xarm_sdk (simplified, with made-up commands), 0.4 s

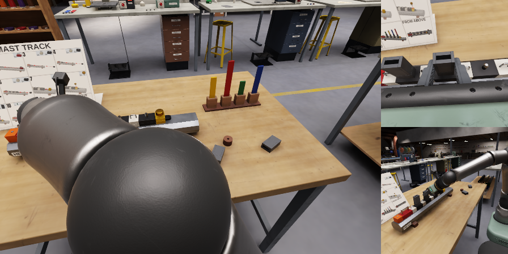R 531 376 978, 82 2 -57, 3 -100 0, 35. Base. Head -10 41. Camera 16 136 1329, 74 -13 -66, -17 -99 0
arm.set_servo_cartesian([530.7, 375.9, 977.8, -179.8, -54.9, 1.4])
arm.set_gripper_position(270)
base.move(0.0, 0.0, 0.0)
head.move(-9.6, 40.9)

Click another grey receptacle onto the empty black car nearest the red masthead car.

arm.set_servo_cartesian([530.8, 375.9, 979.0, -179.8, -54.9, 1.4])
arm.set_gripper_position(402)
